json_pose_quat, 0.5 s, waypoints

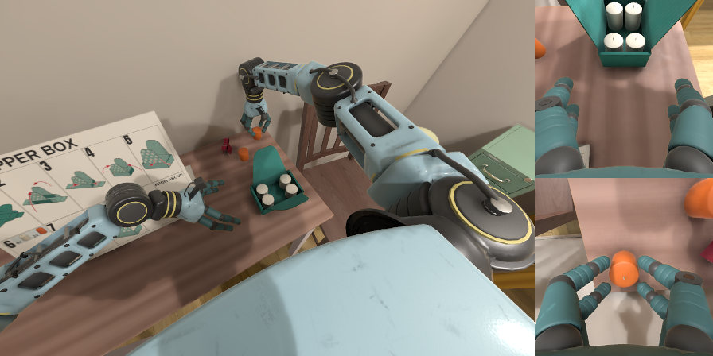R 629 -268 50, 0 0 -100, 5 100 0, 30, tips 19 -23 131, 19 24 131, -19 24 131, -19 -24 131. L 359 -29 85, -4 -72 -70, -100 6 0, 112, tips 18 67 132, 19 -66 131, -19 -66 131, -19 66 131. Base. Head -29 57. Camera 116 -34 554, 47 -26 -84, -48 -88 0
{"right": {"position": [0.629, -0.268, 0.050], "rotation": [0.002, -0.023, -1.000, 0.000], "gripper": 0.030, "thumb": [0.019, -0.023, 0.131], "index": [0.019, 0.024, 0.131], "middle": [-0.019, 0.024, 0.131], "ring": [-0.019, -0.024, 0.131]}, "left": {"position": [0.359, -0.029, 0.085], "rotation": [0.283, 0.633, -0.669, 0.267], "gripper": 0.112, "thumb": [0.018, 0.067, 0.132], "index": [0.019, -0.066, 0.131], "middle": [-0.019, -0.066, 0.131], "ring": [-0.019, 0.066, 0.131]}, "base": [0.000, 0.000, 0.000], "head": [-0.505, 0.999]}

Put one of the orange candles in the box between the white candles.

{"right": {"position": [0.629, -0.268, 0.045], "rotation": [0.001, -0.023, -1.000, 0.000], "gripper": 0.000, "thumb": [0.019, -0.009, 0.128], "index": [0.019, 0.006, 0.126], "middle": [-0.019, 0.007, 0.126], "ring": [-0.019, -0.007, 0.127]}, "left": {"position": [0.358, -0.029, 0.086], "ring": [-0.019, 0.065, 0.131]}}
